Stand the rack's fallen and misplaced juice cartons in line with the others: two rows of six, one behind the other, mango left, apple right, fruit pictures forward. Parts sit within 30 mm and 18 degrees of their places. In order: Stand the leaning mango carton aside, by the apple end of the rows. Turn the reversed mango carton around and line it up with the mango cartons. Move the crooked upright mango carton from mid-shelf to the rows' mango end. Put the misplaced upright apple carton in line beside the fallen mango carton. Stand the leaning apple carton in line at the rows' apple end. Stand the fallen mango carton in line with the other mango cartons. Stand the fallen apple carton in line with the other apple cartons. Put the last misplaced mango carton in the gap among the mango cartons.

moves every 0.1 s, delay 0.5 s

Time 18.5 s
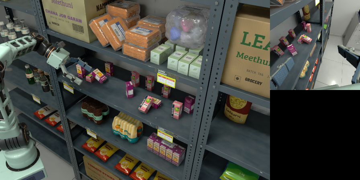C537 R441664502581556481486486402138e374612430

hold
R500502500
R500507500e500507500
R500515500e500516500
R500521500e500521500
R500525500e500521501
R500525500e500521501
R500522500e500520500
R500520500e500520500
R500519500e500520500
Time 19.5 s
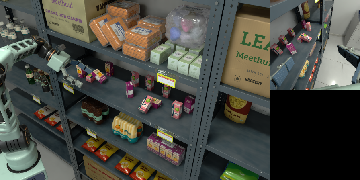C537 R441669502581556481486486402138e374615430

R500519500e500521499
R500521500e500521500
R500521500e500521500
R500520500e500521500
R500517500e500521499
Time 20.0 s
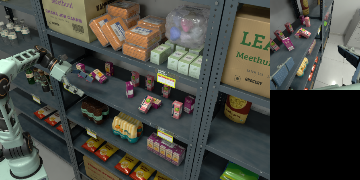C537 R441682502581556481486486402138e374626431

R500512500e501518499
Re501510499
hold
hold
hold
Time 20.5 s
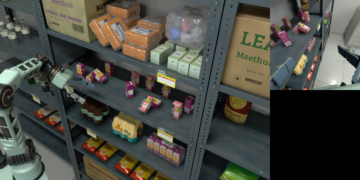C537 R441693502581556481486486402138e374638431

hold
B501499501
B504495506
B507489513
B511483519
B515479524
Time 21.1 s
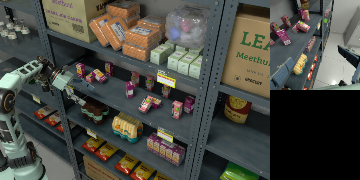C537 R441695502581556481486486402138e374643430

B519475529
B521471535
B523468538
B524467539
B526466540
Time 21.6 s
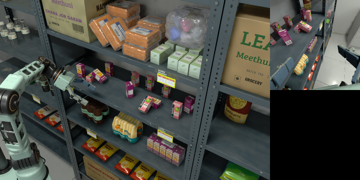C537 R444695503582556484490486401138e379643429

B526466541
B524466540
B523468538
B521471534
B519475530
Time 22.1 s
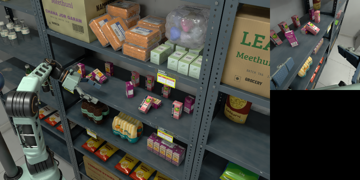C537 R454695507583556496504486401138e399643424

B516478526
B512483520
B508488514
B504494507
hold
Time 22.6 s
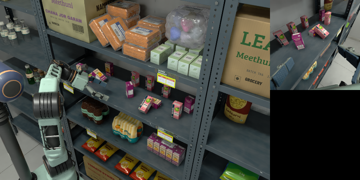C537 R463695512583556508518486403138e421643423

hold
R501503494502502504492
R502507487504504509479
R503510482505505512500
R501512481506505514477
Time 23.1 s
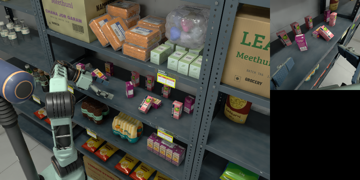C537 R467695515582556512524486404138e432643423

R499513480508506515500
R497513481508507514479
R495513482508509514500
R494512483508509513479
R493511483509510512500e514510481
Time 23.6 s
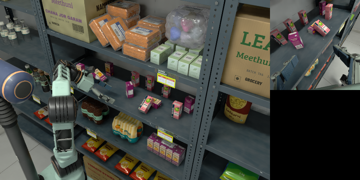C537 R467699508572568512518497402111e437645415

R491511484509511511481
R491510486508510511500
R492508488508512510500
R496505493514524509500
R499502499520536508500
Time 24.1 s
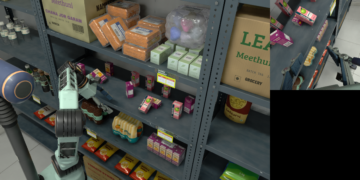C537 R465706499557581514503515401079e443649405

R500501500522541508500e481496498
R500500500522542508500
R500500500523542508500
R499500501523542508500
R500500500523543508500e483498499
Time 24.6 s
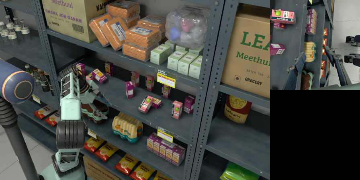C537 R461710493547587517466535413065e446653396

R500502501522541508500
R495508506516531505500
R490515511509521503500
R487523513506517503500
R486529513506516503500
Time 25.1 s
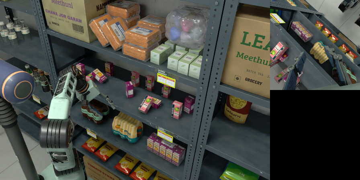C537 R461709493547587516415549483065e434650395

R486536511505516504500
R487544508505517505500
R490549505504516506500
R492551501503514507500
R494553499503513508500
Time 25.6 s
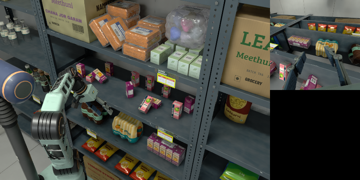C537 R457717498547587513416540538065e427647401

R495554498503513508500
R497550498503513509500
R497548499504512510500
R498541500503510509500
R497536501501508507500
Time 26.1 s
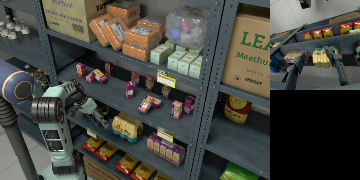C537 R451743501541591505428528564065e423643417

R497535503500507507500
R496537504499506507500
R494542505498507506500
R493543505498507506500e500514552
R496528503499504504500
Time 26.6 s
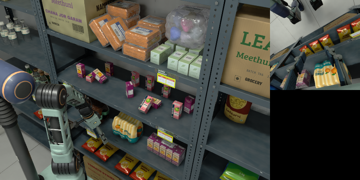C537 R449769501527596502441515580065e422642435

hold
hold
R499499500
R498502501500500501500
R494513503501502503500
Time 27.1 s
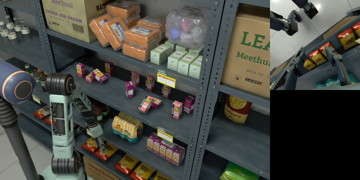C537 R447791504515599496451511586065e423648463

R489524506501505505500
R484526509501506506500
R480522510502505506500
R479517510502504506500
R480513510502503507500
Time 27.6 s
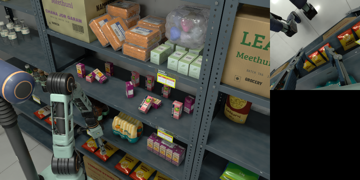C537 R446792504514599497451510586065e423648463

R482509509503503507500
R483508509503504506500
R480508510502505507500
R476507512503506509500
R470504515503507512500
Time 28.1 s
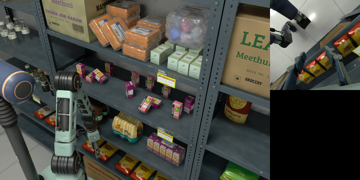C537 R436804509503600498458503591065e426654476

R466500517504508514500
R463494519504510516500
R464487519505510516500
R466481520505510516500
R469475520505510516500
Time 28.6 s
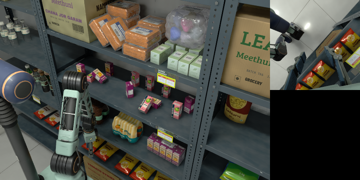C537 R423809516487599504468492595065e435659481

R472470519505511516500
R474465519506511516500
R477461519506511516500
R480458518505512515500
R481455518505512515500
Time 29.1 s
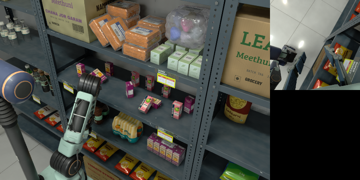C537 R406803526464592515488479597065e448661479

R483453517505512514500
R485449516505513514500
R487448514505513514500
R489447513505513513500
R491446512505513512500
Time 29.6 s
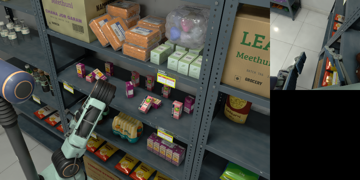C537 R393783536446577533516471594065e464662468

R493446509505513512500
R495445508505513512500
R498445506504513512500
R500444504504513512500
R504445502505513511500
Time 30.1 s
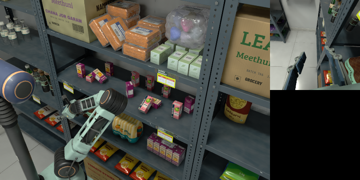C537 R385755544440560553545470584065e476665454

R508445501505514512500
R514447500505514512500
R519449499505514511500e508507477
R524452497505515511500e506506475
R526456495504515511500e506507477
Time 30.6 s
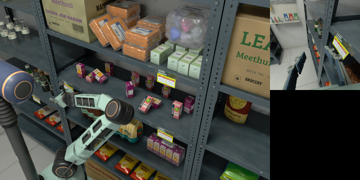C537 R384725547445543572570476568065e483668441

R525464495504513509500e505507480
R521473495503510507500e504506484
R511486497502505504500e503503492
Re501501498
R500500501
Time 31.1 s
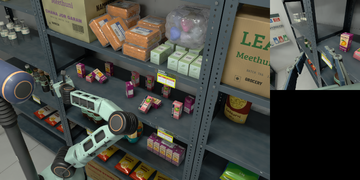C537 R393698546460527588589488544065e487671428

hold
R502500501500499500503
R512503507497496499500
R523505513495493498503
R531503516495492498500e512515497
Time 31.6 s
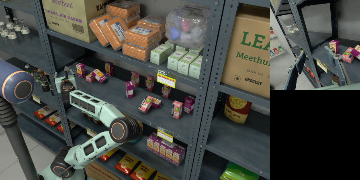C537 R400688545469521593594495533065e489673421

R532502517495491498500e529535518
R533504519494490497500e538552534
R538507521493489496500e535561544
R543509523493487495500
R545510524493486495500
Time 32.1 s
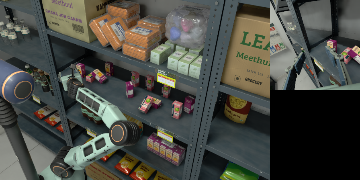C537 R407690548463526589592494540071e489674418

R543509523493487495500
R536508518494489495500
R528507513496491495500
R514503507498496497500
hold
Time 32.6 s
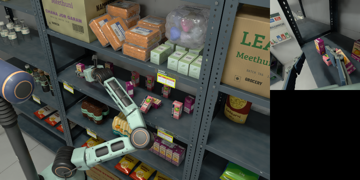C537 R431693561445540573579496561071e507707441

R500499500
R501499500
R503501501500500499500
R510505505498496497500
R515510509496493496500
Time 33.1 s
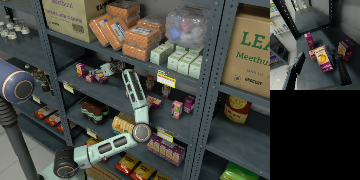C537 R443695567438548562569497572071e506712453

R510516510494492494500
R502521508493492493500
R494522507494494493500
R492522507495496494487
R492518506496498496500
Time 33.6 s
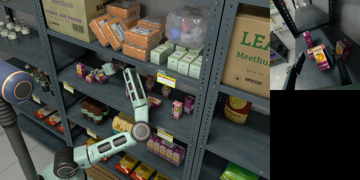C537 R447697569437552558566496575071e505711457

R494513505497499498500
hold
R500502500500500499500
R500500499500500499482
hold
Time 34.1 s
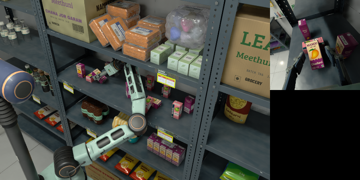C537 R445708573438564545557498582061e500709467

hold
hold
hold
R501498500
R502496499501501501500
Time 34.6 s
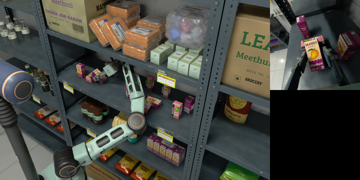C537 R444710573438566544557498582042e500709468

R502492497
R503490495501502501500
R502492496501502501500
R501496498
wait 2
R501498498500500501500
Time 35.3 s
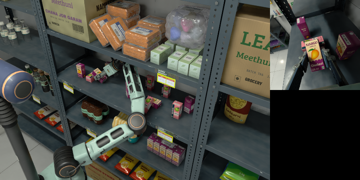C537 R445708572438564545558498582041e501708466

R505492491502504503500
R511485482504508505500
R517483472505511506500
R520487467506513506500
R522491464506515506500
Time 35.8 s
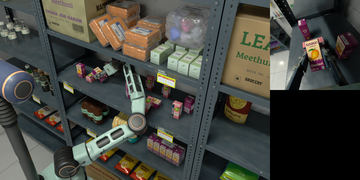C537 R445706572438564546559498581041e501708465

R522492463507515506500e510519438
R522494463507515506500e505521440
R522495463506515506500
R522495463507515505500
R523494463508515504500
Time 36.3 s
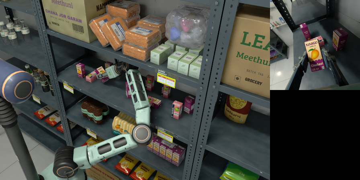C537 R452700561442555561571498570041e507711446

R524495462507515503500
R523495463507515503500
R525495464508516503500
R527495466508515502500
R530495469508515501500
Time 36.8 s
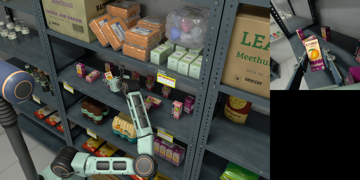C537 R464697541459539582589498545041e508721412

R532495472509515501500
R534495473509515501500
R535495473508515500500
R535496474508515499500
R536497475509516499500e466502470
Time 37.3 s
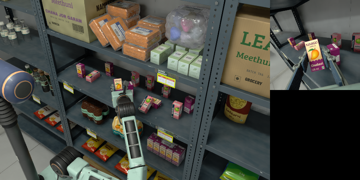C537 R479694519487522597599499514041e494732378

R536498475509516498500e464496471
R536499475508516498500e471502479
R537501477508516498500e482514489
R538503478508516497500e488522494
R538505478508516497500e491525497
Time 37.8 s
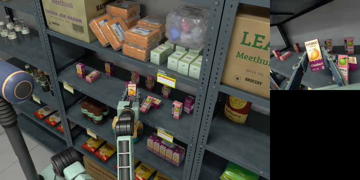C537 R498692504515505599599499485041e477739361

R538507478508516496500e495529503
R537509479507516495500e499534508
R537511479507516495500e500539512
R534515480507516495500e499542515
R530519482506516495500e497543517
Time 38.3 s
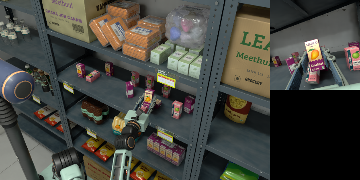C537 R517693492541490591591499459041e468744355

R521521486504512496500e493536514
R514522489502509498500e490522506
R508517493501507499500e492507499
R504512496501504499500e494501497
R503507498500502499500e497499497
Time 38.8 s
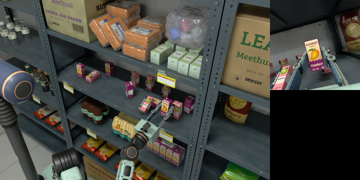C537 R537699480564473572575500434041e466763359

Re500498498
hold
hold
hold
hold
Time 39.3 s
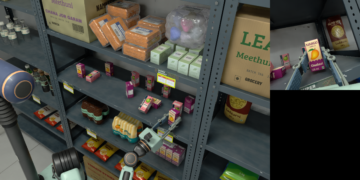C537 R544709475573467560564500423041e462774362

R499500500500500500524
hold
R500500500
hold
hold
hold
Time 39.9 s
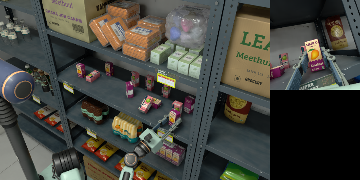C537 R544709475573467560563500423041e462774362

R500492500e504487495
R499478499500500501500e510462486
R499465498499500502500e513438480
R498456498498501502500e512429483
R499455498498503502500e510430491
